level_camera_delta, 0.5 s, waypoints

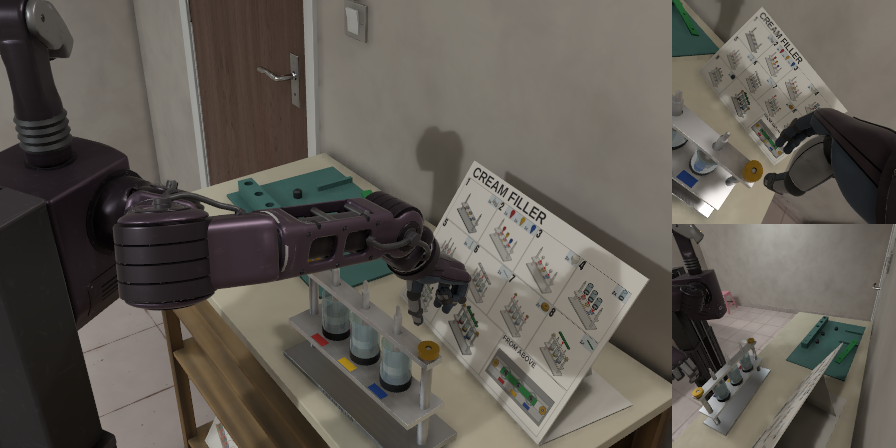R 121 599 762, 0 100 0, 77 0 63, 32, tips 12 17 105, 20 61 105, 5 62 105, -8 34 55, -18 33 49. Base. Camera 862, 0 52 85, 100 1 0

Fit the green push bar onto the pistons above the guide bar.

R501501498500500500501t499500500i500500500m500500500r500500500l500500501 B507510505
